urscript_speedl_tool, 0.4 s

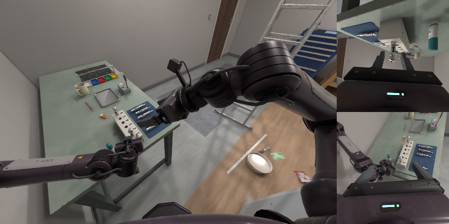R -52 260 257, -74 61 27, 42 11 90, 110. L -190 506 311, -24 55 80, -96 0 -28, 46. Camera 630, 0 71 70, 100 0 0

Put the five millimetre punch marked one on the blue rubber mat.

speedl(in_tool([0.000, 0.000, 0.000, 0.00, 0.00, 0.00]), a=5) # right
rq_move(0) # right
speedl(in_tool([-0.001, 0.001, 0.104, 0.00, 0.00, 0.00]), a=5) # left
rq_move(242) # left
